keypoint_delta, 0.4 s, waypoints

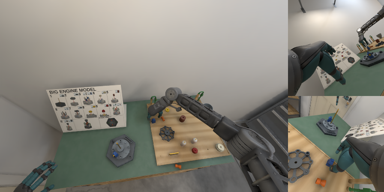R 67 648 332, 0 100 0, -96 0 -29, 34, tips 15 13 125, 15 80 125, 6 44 74, -10 40 66. L -390 572 16, 34 64 68, -27 76 -58, 96, tips 15 12 123, 21 -106 124, 4 -106 125, -13 -107 122. Base. Camera 721, 0 78 62, 100 0 0

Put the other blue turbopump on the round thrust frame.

R500528500490501498511501504t500509500i500491500m500500499r500500500 L500500500 B500500500
